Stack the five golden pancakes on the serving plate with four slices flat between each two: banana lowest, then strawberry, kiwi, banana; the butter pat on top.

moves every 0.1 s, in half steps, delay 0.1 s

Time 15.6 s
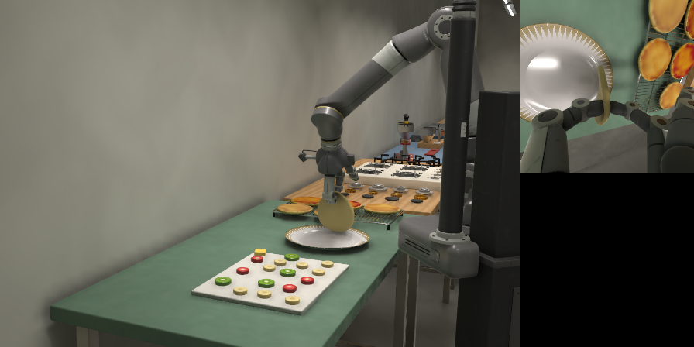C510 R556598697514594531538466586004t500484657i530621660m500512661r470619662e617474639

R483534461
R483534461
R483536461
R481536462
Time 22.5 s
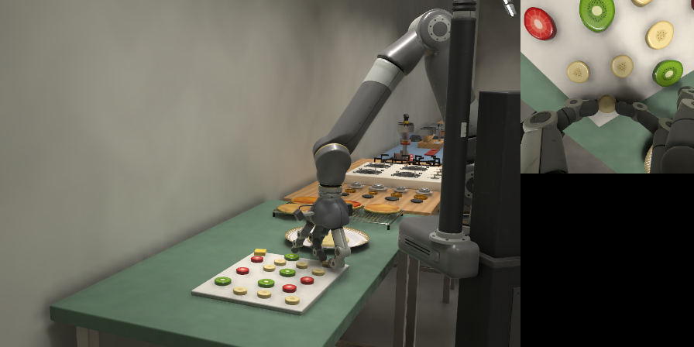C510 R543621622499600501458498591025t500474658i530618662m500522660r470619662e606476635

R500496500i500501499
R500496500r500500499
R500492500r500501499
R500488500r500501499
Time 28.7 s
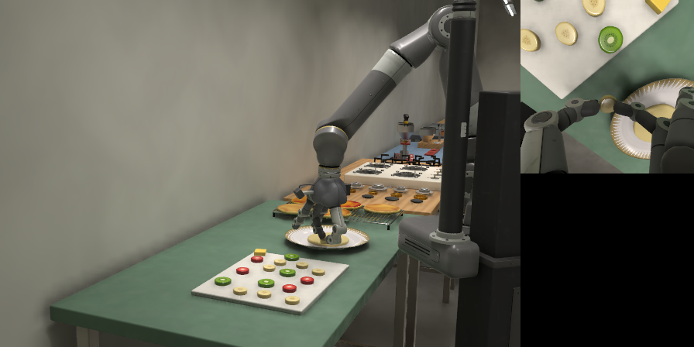C510 R545612654498600505461495592021t500476658i530620661m500520660r470619661e615474638

R510500607504504501500i500500499
R508500608504502501500i500499501
R508500608505502503500
R510504599505502503500
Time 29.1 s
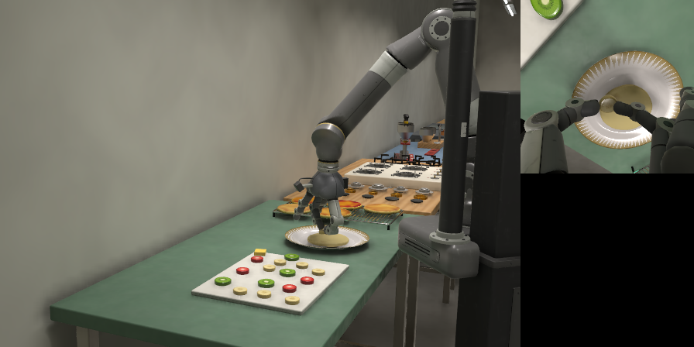C510 R546612678497600507463492593021t500476658i530621660m500520660r470619661e614475645

R509508589504502501500i500499500
R505520561i500501499
R502530530i500501499
R501528510i500499500
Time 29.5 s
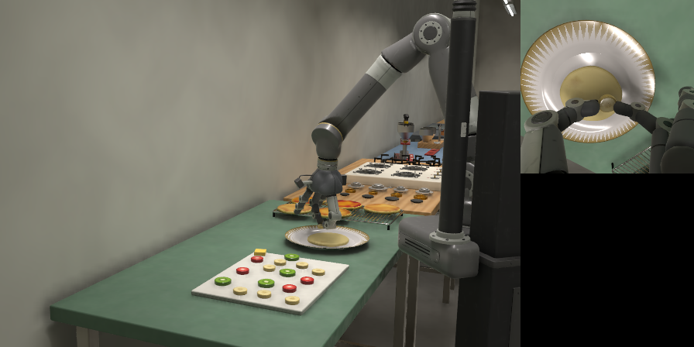C510 R547617692497600508464491593021t500476658i530621660m500520660r470619661e611478652

R501520502i500499501
R500510500502502501500t500499500i500501499m500501500r500502499
R499500498t500495500i500504497m500506500r500504497
Rt500493500i500504496m500508500r500505496
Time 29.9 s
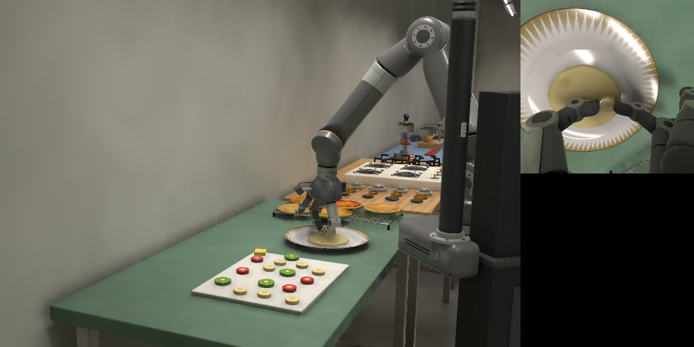C510 R547619693496599510465490593024t500475658i530621660m500522660r470622660e610479653

Rm500507500
Ri500502498
Rm500502500
hold
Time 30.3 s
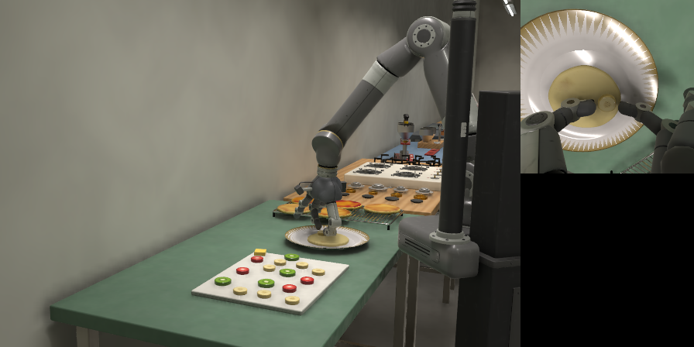C510 R547619693496599510465490593036t500469657i530625657m500529660r470625657e610479653

R500490500
R499480496
R491470477499500498500
R482466453
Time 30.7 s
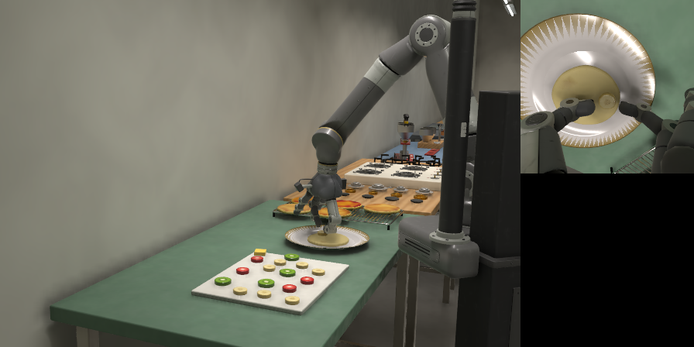C510 R546614689496599509465490593037t500469658i530625656m500529660r470625657e611477650

R471474429498500499500
R466488412498502499500
R463498407498502499500
R462500405
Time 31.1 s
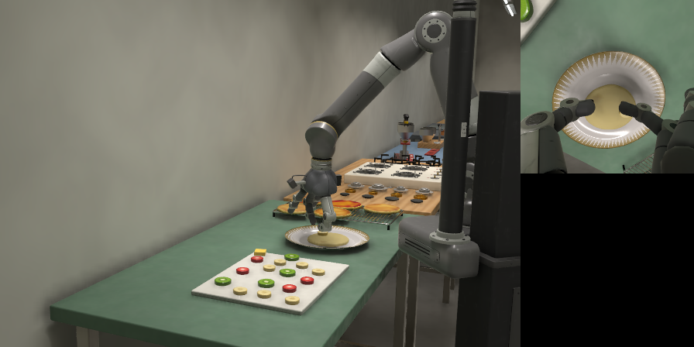C510 R540612672497600508466491594037t500469658i530625656m500529660r470625657e611476644

R464500404498500501500
R464500404496502501500
R462500405
R462500405498500499500
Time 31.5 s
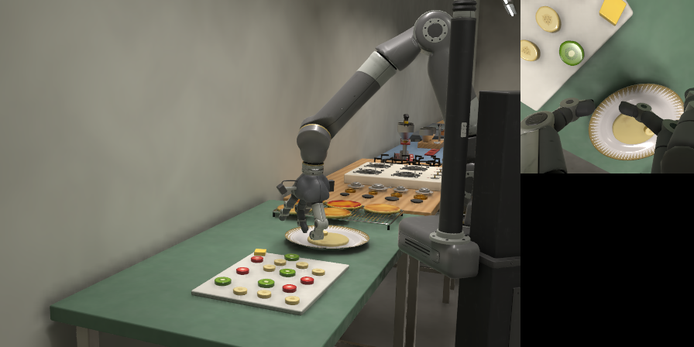C510 R531612648498600507467492594037t500469658i530625657m500529660r470625657e607477640

R464500404498500499500
R462500405
R462500405496502501500
R462500405
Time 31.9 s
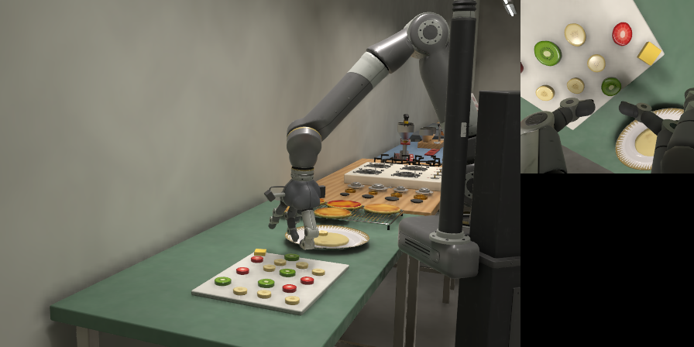C510 R523612626498600506468494595037t500469658i530625657m500529660r470625657e600479636

R463500407
R464502404498500499500
R464500404
R465500406496502501500
